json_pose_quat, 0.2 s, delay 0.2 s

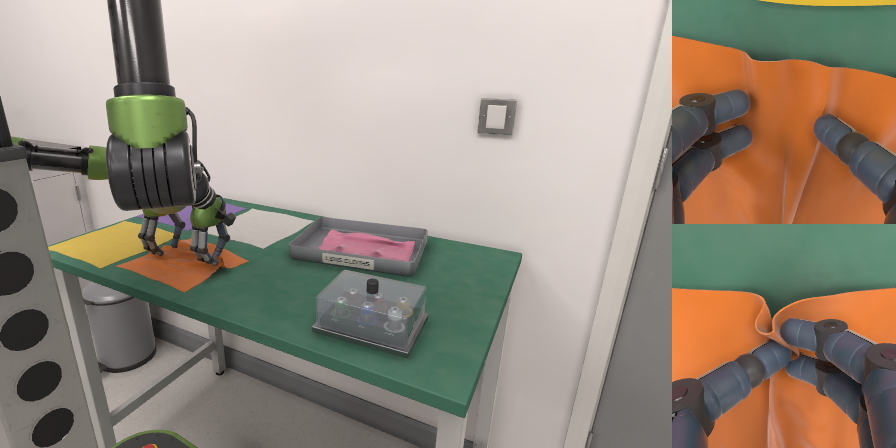R 305 -39 32, 0 0 -100, -100 -5 0, 0, tips 0 -4 142, 12 7 144, -12 7 145. L 301 138 24, -1 0 -100, 100 5 -1, 37, tips 0 27 145, 12 -28 146, -12 -26 146. Base. Camera -320 -807 469, 78 52 -35, 55 -83 0
{"right": {"position": [0.305, -0.039, 0.032], "rotation": [0.000, -0.725, 0.689, -0.001], "gripper": 0.000, "thumb": [0.000, -0.004, 0.142], "index": [0.012, 0.007, 0.144], "middle": [-0.012, 0.007, 0.145]}, "left": {"position": [0.301, 0.138, 0.024], "rotation": [0.005, -0.688, -0.726, 0.005], "gripper": 0.037, "thumb": [0.000, 0.027, 0.145], "index": [0.012, -0.028, 0.146], "middle": [-0.012, -0.026, 0.146]}, "base": [0.000, 0.000, 0.000]}

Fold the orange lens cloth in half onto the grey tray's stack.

{"right": {"thumb": [0.000, 0.012, 0.133], "index": [0.012, -0.006, 0.138], "middle": [-0.012, -0.007, 0.138]}, "left": {"position": [0.301, 0.138, 0.023], "rotation": [0.005, -0.689, -0.725, 0.006], "gripper": 0.038, "thumb": [0.000, 0.028, 0.145], "index": [0.012, -0.027, 0.146], "middle": [-0.012, -0.027, 0.146]}}
